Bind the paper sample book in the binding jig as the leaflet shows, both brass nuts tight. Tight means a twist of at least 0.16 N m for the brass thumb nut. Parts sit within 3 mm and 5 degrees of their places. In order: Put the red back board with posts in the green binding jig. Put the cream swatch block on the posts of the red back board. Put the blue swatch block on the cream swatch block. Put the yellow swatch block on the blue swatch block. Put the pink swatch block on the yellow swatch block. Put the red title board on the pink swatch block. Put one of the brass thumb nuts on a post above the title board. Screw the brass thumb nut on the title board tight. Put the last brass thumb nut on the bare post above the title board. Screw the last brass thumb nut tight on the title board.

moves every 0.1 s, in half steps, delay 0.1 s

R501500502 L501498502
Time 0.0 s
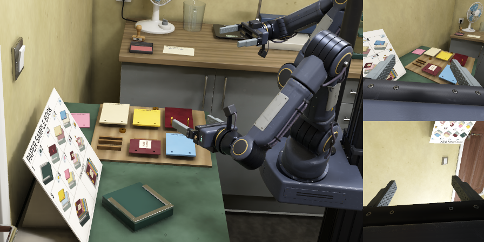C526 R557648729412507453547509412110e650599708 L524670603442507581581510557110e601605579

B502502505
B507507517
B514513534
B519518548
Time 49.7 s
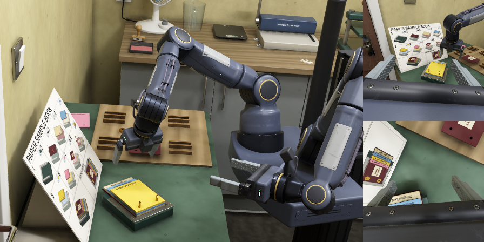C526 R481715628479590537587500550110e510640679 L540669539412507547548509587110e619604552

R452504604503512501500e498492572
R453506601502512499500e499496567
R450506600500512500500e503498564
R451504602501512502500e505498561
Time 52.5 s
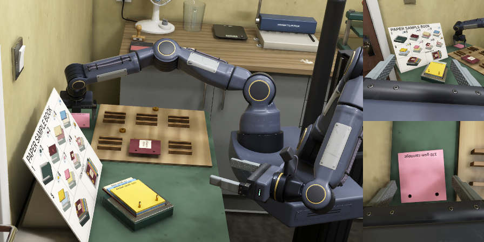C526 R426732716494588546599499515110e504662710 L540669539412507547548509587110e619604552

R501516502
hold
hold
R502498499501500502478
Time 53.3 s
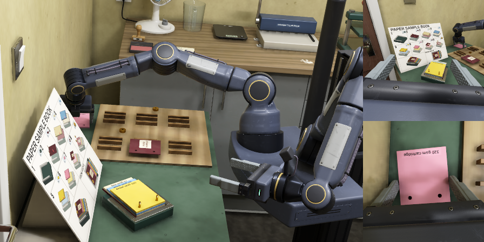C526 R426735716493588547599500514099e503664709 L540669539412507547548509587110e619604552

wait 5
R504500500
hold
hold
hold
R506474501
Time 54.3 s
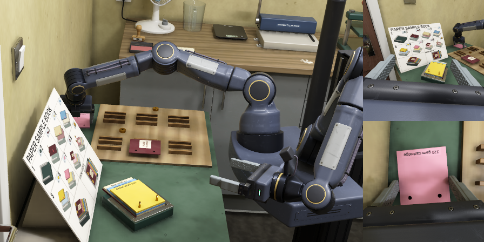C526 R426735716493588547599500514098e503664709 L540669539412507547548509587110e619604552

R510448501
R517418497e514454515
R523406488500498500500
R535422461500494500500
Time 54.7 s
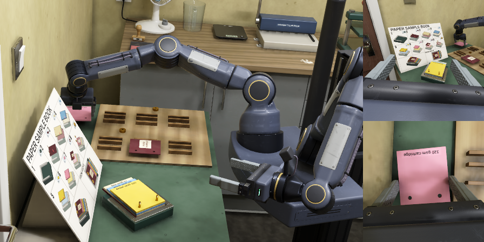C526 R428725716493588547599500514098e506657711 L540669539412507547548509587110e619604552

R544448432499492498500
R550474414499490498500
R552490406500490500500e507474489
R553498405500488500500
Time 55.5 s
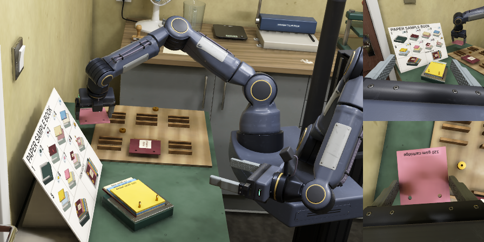C526 R447713681487588545596500529098e511640707 L540669539412507547548509587110e619604552

R551500404500490500500e494498457
R552500406500490500500e493500452
R553500405500488500500e496500448
R552498406499488498500e495502444
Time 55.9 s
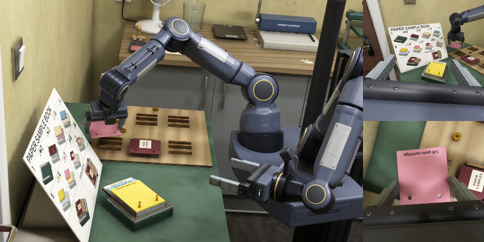C526 R458713660482588544593500537098e510640697 L540669539412507547548509587110e619604552

R552498403499488498500e497506438
R549498405500488500500e499508434
R551498404500488500500e501510431
R550498407500488500500e504512431
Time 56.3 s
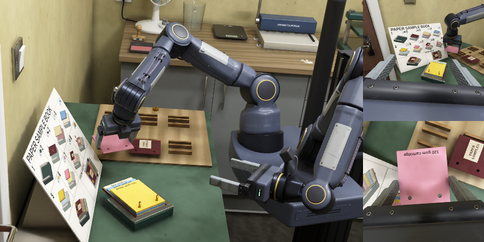C526 R469713638479588542589500545098e509640684 L540669539412507547548509587110e619604552

R550500407500488500500
R552500403498488501500
R552498406498488501500
R552498406500488500500e521520421
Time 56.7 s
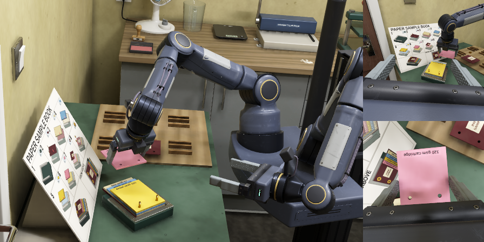C526 R480713617475588540585500553098e511642668 L540669539412507547548509587110e619604552

R552500406499488498500e524524418
R549502405500488500500e533524418
R542504409498488501500e537524420
R520514435498490501500e526528441
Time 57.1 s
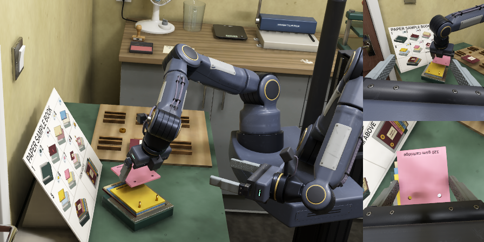C526 R490713596472588538580499560098e517647650 L540669539412507547548509587110e619604552

R498520463
R493512488
R497502499
hold
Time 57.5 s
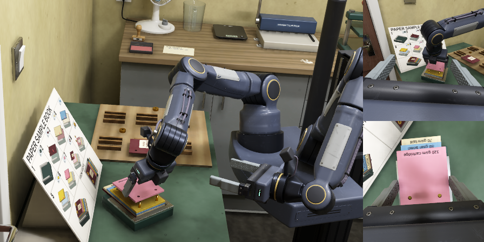C526 R492717585471588536577499564098e521652641 L540669539412507547548509587110e619604553

hold
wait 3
R500498504
hold
hold
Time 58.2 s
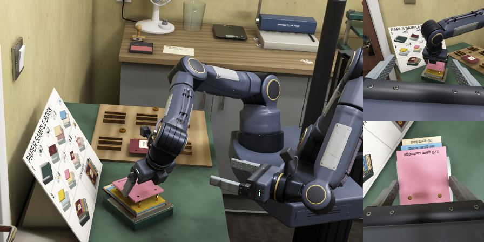C526 R492717586470588536577500564098e520652641 L540669539412507547548509587110e619604552

hold
R508500495
R514504489
R512508493
R504510500
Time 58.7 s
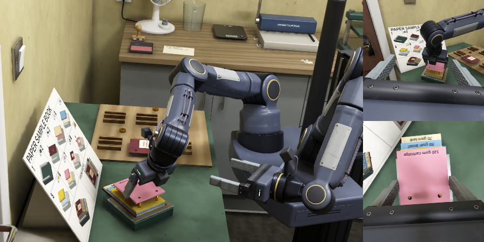C526 R493717584470588536577500564098e521652640 L540669539412507547548509587110e619604552

R501510502
R501512502
R501514502
R502516503
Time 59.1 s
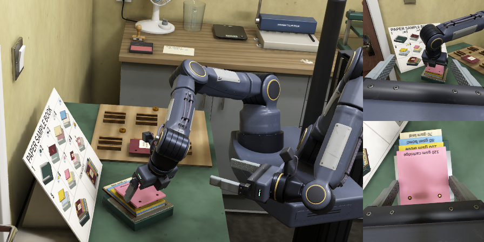C526 R494720584470588536577500564098e521653639 L540669539412507547548509587110e619604552

R502510503
hold
hold
R501498502500500500514
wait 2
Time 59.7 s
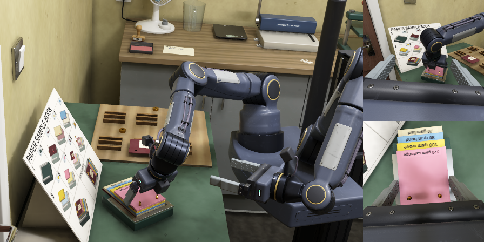C526 R494722584470588536577500564098e521654639 L540669539412507547548509587110e619604552

hold
hold
hold
R501496502
R501484502
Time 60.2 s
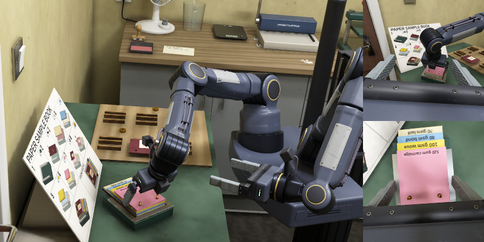C526 R494722584470588536577500564110e521654639 L540669539412507547548509587110e619604552

R502470506500498500500
R500456519500488496500
R500452533498476489500e477464550
R500470552497462483500e462468578
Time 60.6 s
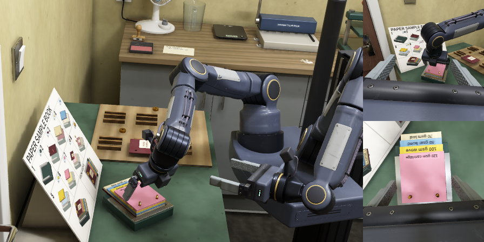C526 R494717585470589535574499567110e521650641 L540669538412507547548509587110e619604552

R498492568497450481500e457474596
R497504573498442478500
R499506574498442478500
R499506574497442481500
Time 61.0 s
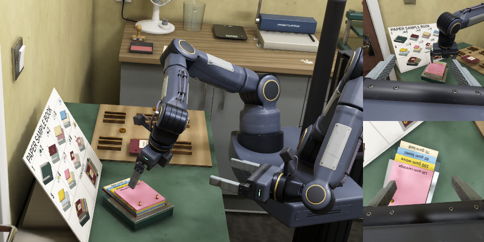C526 R493713598472593523545492589110e512644661 L540669539412507547548509587110e619604553

R501506573497442483500e479496605
R499506574495440484500e484502609
R498506572494440487500e491504610
R498504572494440490500e500506609
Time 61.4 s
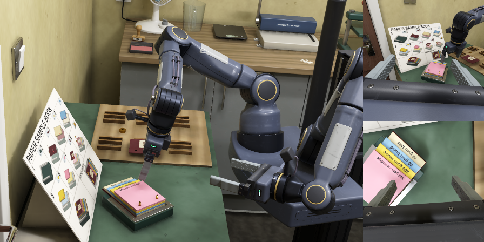C526 R493715614478597508500492600110e508642686 L540669539412507547548509587110e619604552

R499504574492440491500e508508611
R499506574491440494500e516512608
R499506574491438496500e522518609
R499504574490438499500e528522605
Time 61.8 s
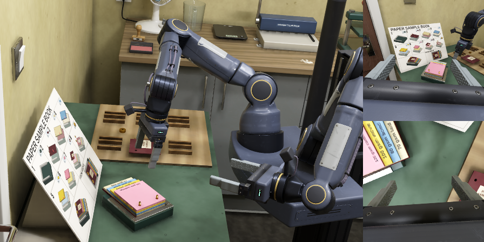C526 R493716629484598493455499590110e510643710 L540669539412507547548509587110e619604552

R499504574488440500500e535528604
R498504572488440503500e541532599
R500506571487438506500e545538594
R500504571486440509500e549544589
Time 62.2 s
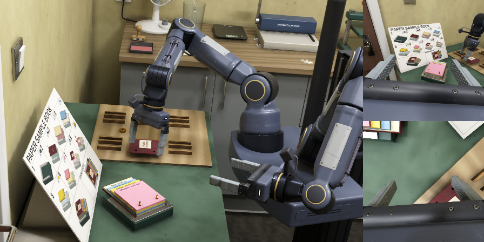C526 R492718645490597478420505560110e518649733 L540669539412507547548509587110e619604552

R498504572486442509500e552550583
R501510573485442510500e554560575
R501514566485446510500e551560562
R500522549489460509500e533554538
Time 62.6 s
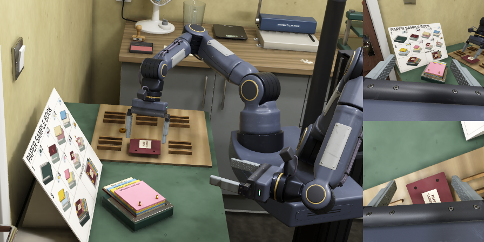C526 R492719661497593464402503518110e530660751 L540669539412507547548509587110e619604552

R501528528494476506500e517538520
R502520511
R501506502500498500500
hold
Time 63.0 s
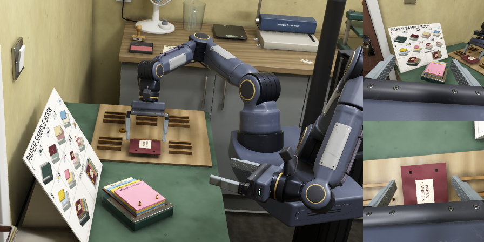C526 R492724668501591458400500497110e535669758 L540669539412507547548510587110e619604552

hold
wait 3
R502500499
hold
hold
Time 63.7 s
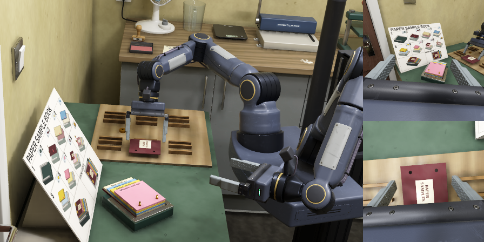C526 R492724668501591459400500497110e535669757 L540669539412507547548509587110e619604552

hold
R503514501
R501530502
R500530500
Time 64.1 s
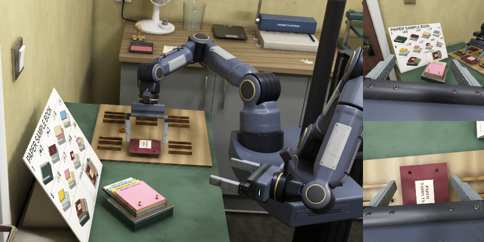C526 R492728668501591459400500497110e535670757 L540669539412507547548509587110e619604552

R502522499
R503510501
hold
hold
